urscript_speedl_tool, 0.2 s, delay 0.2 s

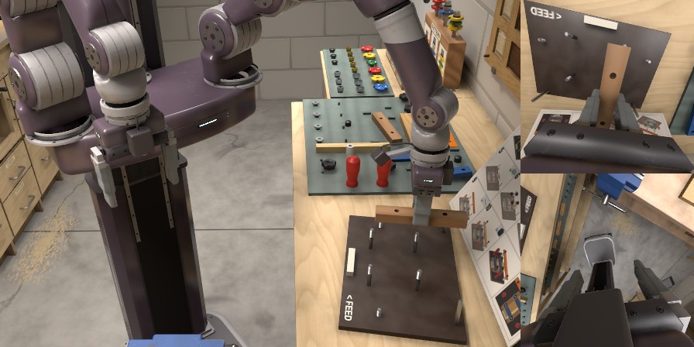R -209 469 706, 0 100 0, -83 0 -55, 94. L 282 643 834, 1 100 0, 20 0 98, 29. Base. Camera 1630, -2 54 84, 100 4 0

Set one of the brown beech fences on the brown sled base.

speedl(in_tool([-0.004, -0.008, -0.002, 0.00, 0.00, 0.00]), a=5) # right
rq_move(0) # right
speedl(in_tool([-0.002, 0.007, 0.001, 0.00, 0.00, 0.00]), a=5) # left
rq_move(203) # left
set_base([0.000, 0.000, 0.00])
